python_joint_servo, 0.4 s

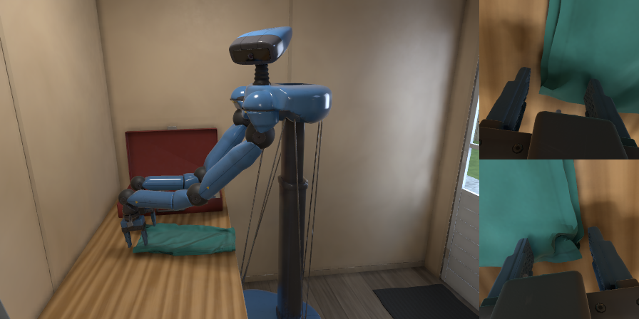R joints -10 33 64 1 -102 -76, 599 -120 43, -9 0 -100, 99 -7 -9, 62. L joints -16 39 53 1 -97 -78, 615 61 44, -9 0 -100, -99 7 9, 62. Torso joints 686. Base. Camera 310 1381 785, -12 -95 -27, -99 13 -2
right.servo_j([-0.176, 0.574, 1.111, 0.013, -1.775, -1.326])
right.gripper.move(0.062)
left.servo_j([-0.273, 0.685, 0.920, 0.020, -1.693, -1.362])
left.gripper.move(0.062)
torso.move(0.686)
base.move(0.000, 0.000, 0.000)

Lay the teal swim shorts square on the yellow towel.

right.servo_j([-0.173, 0.598, 1.026, 0.021, -1.740, -1.329])
left.servo_j([-0.270, 0.729, 0.793, 0.032, -1.639, -1.366])
